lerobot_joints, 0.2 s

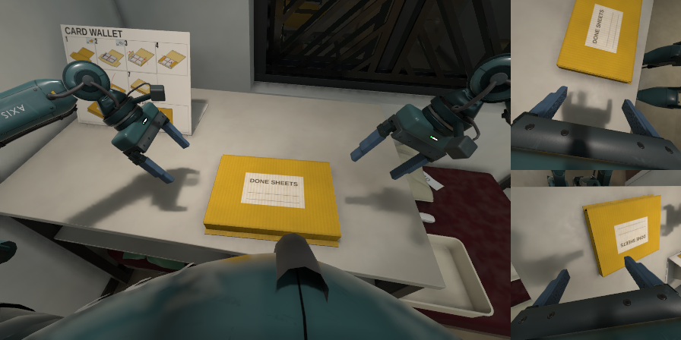R joints 69 56 -64 105 -80 84 -137, 447 -195 147, -2 42 -91, -4 90 42, 100. L joints 60 69 -61 109 -76 75 -52, 420 243 121, 2 -50 -86, -100 -5 1, 100. Torso joints 361. Base. Head 9 49. Camera 106 12 486, 64 10 -76, 15 -99 0
{"right_j1.pos": 69.4, "right_j2.pos": 56.3, "right_j3.pos": -63.6, "right_j4.pos": 104.7, "right_j5.pos": -80.5, "right_j6.pos": 84.3, "right_j7.pos": -136.8, "right_grip.pos": 91, "left_j1.pos": 60.1, "left_j2.pos": 69.0, "left_j3.pos": -60.7, "left_j4.pos": 109.1, "left_j5.pos": -75.6, "left_j6.pos": 75.4, "left_j7.pos": -52.3, "left_grip.pos": 91, "t1.pos": 361.4, "forward.pos": 0.0, "left.pos": 0.0, "turn_left.pos": 0.0, "pan.pos": 8.6, "tilt.pos": 49.4}

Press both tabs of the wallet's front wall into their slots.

{"done": true}
